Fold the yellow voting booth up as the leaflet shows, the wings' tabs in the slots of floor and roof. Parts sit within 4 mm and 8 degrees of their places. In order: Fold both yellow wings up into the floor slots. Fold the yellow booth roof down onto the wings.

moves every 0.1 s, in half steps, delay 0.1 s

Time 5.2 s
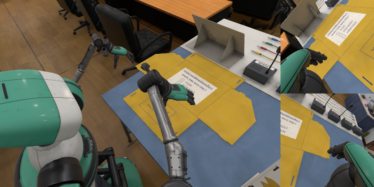C550 R517645356500600500595500533096t515488623i521606624m504606625r487607622l472604602e506615265 L454667451500600499405500468096t515512623i521394624m504394625r487393622l472396602e375671413

hold
R502500493500502500500 L505498495500498500500
R505502482500504500500 L511496489500496500500
R512504461501510502500 L523492477500490500500
R521506442501516502500 L534488466498484501500
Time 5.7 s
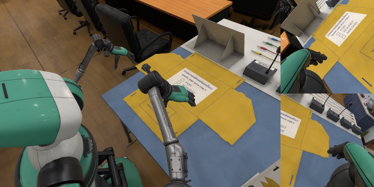C550 R518645354500600500595500531096t515488623i521606624m504606625r487607622l472604602e506615264 L455667450500600499406500466096t515512623i521394624m504394625r487393622l472396602e376671414

R528508422501520502500 L549484453498480501500
R532510406501524502500 L559482444498476501500
R537510399501528502500 L565480441500472500500
R536510397501528504500 L564478439498472499500
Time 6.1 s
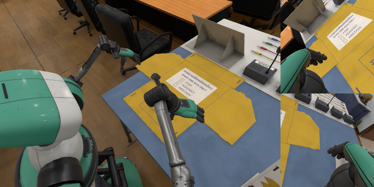C550 R524647337499600501599501515096t515488623i521606624m504606625r487607622l472604602e507617251 L466664440499600498412498452096t515512623i521394624m504394625r487393622l472396602e379668418

R536510397501526504500 L564478439498474499500
R536512397501528502500 L566480438498474499500
R537512399501528502500 L563480441498472499500
R535510401501526502500 L559482444498472499500
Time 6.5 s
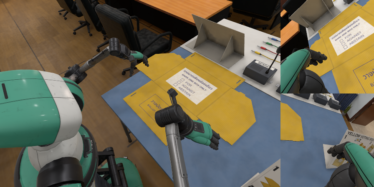C550 R531649318498600503600502497096t515488623i521606624m504606625r487607622l472604602e503619234 L478660428499600497422497438096t515512623i521394624m504394625r487393622l472396602e388656427

R534510404501524502500 L559482444496474499500e598482508
R535512401501526502500 L564482439496474499500e606484500
R534512404499526502500 L563480441498476499500e602478493
R530508413501522502500 L554480448499478498500e590474488
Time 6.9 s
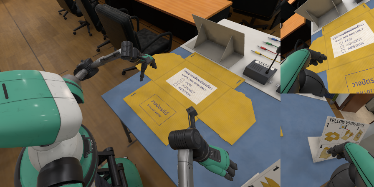C550 R539652295497600505597504476096t515488623i521606624m504606625r487607622l472604602e497622219 L492656415500600494438495422096t515512623i521394624m504394625r487393622l472396602e407649430

R523506432501518502500 L540486458498482501500e562466493
R514504455501514502500 L527492472498488501500e535464501
R508502475 L517494487499494498500e519474501
R504502491 L507498496e506490500
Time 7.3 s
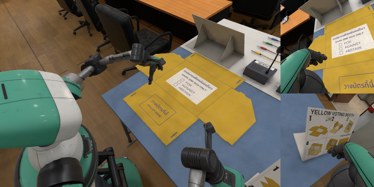C550 R543653282496600506593506465096t515488623i521606624m504606625r487607622l472604602e491622211 L500654407500600494448495415096t515512623i521394624m504394625r487393622l472396602e421642429

R501498498
hold
hold
hold
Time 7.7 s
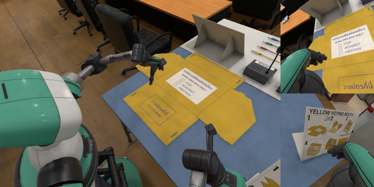C550 R543653281496600505593505465096t515488623i521606624m504606625r487607622l472604602e490622210 L501653407501600494448495415096t515512623i521394624m504394625r487393622l472396602e422641429

hold
B504505508
B512516523
B520528539
B526537551
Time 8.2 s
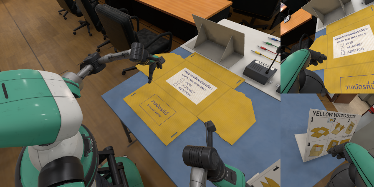C550 R545653286496600506594505467096t515488623i521606624m504606625r487607622l472604602e494622216 L499652411501600495450496413096t515512623i521394624m504394625r487393622l472396602e420641432

B529543559
L499502504498500501500 B530545562
B529542559
B525535550
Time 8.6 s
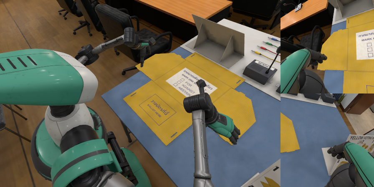C550 R551654332495600504598506483096t515488623i521606624m504606625r487607622l472604602e512623251 L486654447501600494465495406096t515512623i521394624m504394625r487393622l472396602e404641453

B518525536
B509513519
hold
R500498485502502499500
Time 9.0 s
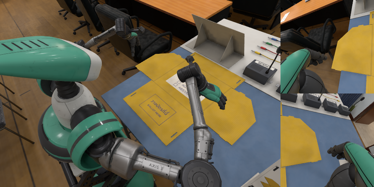C550 R551653362495600503600505494096t515488623i521606624m504606625r487607622l472604602e521622277 L473654469502600493475494403096t515512623i521394624m504394625r487393622l472396602e391641465

R500500492
hold
hold
hold
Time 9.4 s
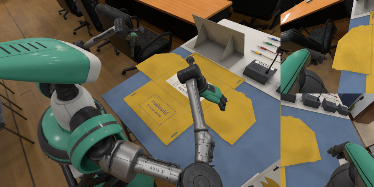C550 R551653360495600504600505493096t515488623i521606624m504606625r487607622l472604602e521622277 L473653467502600494476495403096t515512623i521394624m504394625r487393622l472396602e391641465

hold
hold
hold
hold
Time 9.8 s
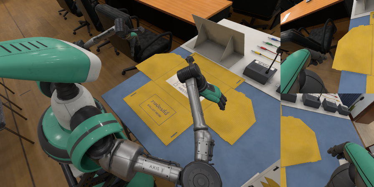C550 R551653360495600504600505493096t515488623i521606624m504606625r487607622l472604602e521622277 L473653467502600494475495403096t515512623i521394624m504394625r487393622l472396602e391641465

R505506503500504500500t500504501i500497501m500496500r500496500l500497502 L503506503500496500500t500497501i500503501m500504500r500504500l500503502
R509512504500508500500t500509501i500491501m500491500r500491500l500493504 L508514506500492500500t500491501i500509501m500509500r500510500l500507504e504494501
R520526505500514500500t500511501i500489501m500488500r500488500l500491504 L518530512500484500500t500488501i500511501m500512500r500512500l500509505e507488502
R529538509500522500500t500512500i500488500m500488500r500488500l501491504 L524544520500478500500t500489500i500512500m500512500r500512500l501509504e511486503
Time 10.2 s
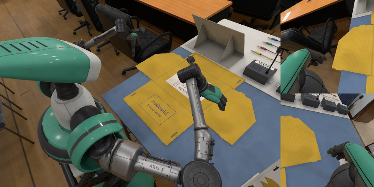C550 R552655361495600504599505490095t515492624i521602625m504602625r488603622l472602604e522623277 L474655468502600494478495403096t515509624i521398625m504398625r488397622l472398604e392641465

R539552512500528500500t500512500i500489500m500488500r500488500l501492503 L529558531499472498500t500489500i500511500m500512500r500512500l501510504e522502498
R545560514500532500500t500505500i500498500m500499500r500494500l500496502 L530566540499466498500t500495500i500502500m500502500r500506500l500505502e529516494
R549566513500534500500t501518500i500491500m500494500r500495500l500495502 L527574545500464500500t500482500i500509500m500505500r500505500l500505501
R549570513500536500500t500503500i500497500 L523576546500464500500t500497500i500503500m500503500
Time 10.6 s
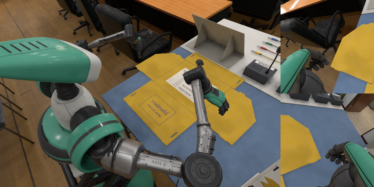C550 R560665363495600505596506472068t515506624i521588626m504589625r488588622l473591608e524626284 L480666474504600494498494400069t515495624i521412626m504411625r488412622l472410609e396641465

R551572511500536500500t500512500i500494500m500496500 L516578550499464498500t500489500i500506500m500505500
R551574511500536500500t499494500i500501500m500498500l500499500 L507580554499464498500t500505500i500499500m500502500l500500499
R552578509499534498500 L496584559500464500500l500500499
R553578504499532498500 L487584559500466500500l500500499
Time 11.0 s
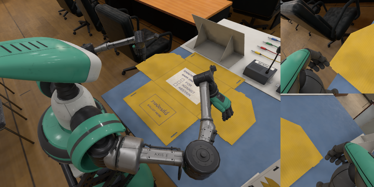C550 R570680366495600506585507448055t515515625i521584626m504586625r488586622l473588610e526631294 L483683484505600494524493403056t515486625i521416626m504415625r488414622l473416611e402647462

R556576487500530500500 L480580564498470501500l499495498
R557572468501528502500 L475574567498472501500e507512494
R559568451501526502500 L472568570498476501500e509506495
R559562442500522500500 L469562569498480501500
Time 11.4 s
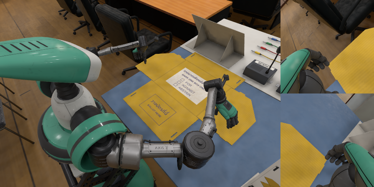C550 R582696364496600507571508430062t515508625i521585626m504585625r488586622l472588609e526637303 L480700498505600494546492412062t515491625i521415626m504415625r488414622l474417611e405651460

R551552444498516501500 L469552562499484502500
R541542452498512501500 L473542553501486502500l500500499
R527528463500510500500 L481528536500490500500l499496499
R516516477 L487516522l500500499
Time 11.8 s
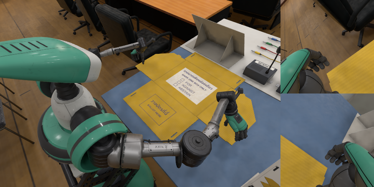C550 R592707354495600506562508422062t515508625i521585626m504585625r488586622l472588609e525641306 L474711510505600493556491418062t515492625i521415626m504415625r488414622l474416611e408653459

R508508490500502500500 L492506510500498500500l499495498
Ll500500499
R500500500 Ll498495498
hold
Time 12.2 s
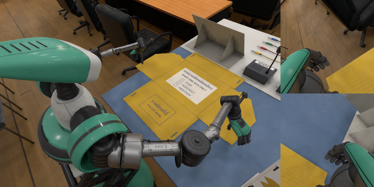C550 R595711350495600507559509420062t515508625i521585626m504585625r488586622l472588609e525642306 L472714514505600492559491420062t515492625i521415626m504415625r488414622l474417611e409653458

L500500500
R500508500 L500508500
R501520502 L502518499
R499538504 L504534499502500499500l501500500
